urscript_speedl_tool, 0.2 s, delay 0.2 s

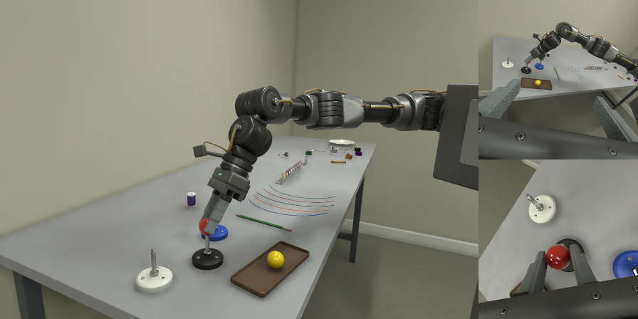R -62 290 609, -42 85 -31, -35 16 92, 35. L 334 20 291, -52 30 80, 81 -12 57, 110. Camera 1225, 0 24 97, 100 -1 0

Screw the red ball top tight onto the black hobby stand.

speedl(in_tool([0.000, 0.000, -0.001, 0.00, 0.00, 2.07]), a=5) # right
rq_move(180) # right
speedl(in_tool([0.000, 0.000, 0.000, 0.00, 0.00, 0.00]), a=5) # left
rq_move(0) # left
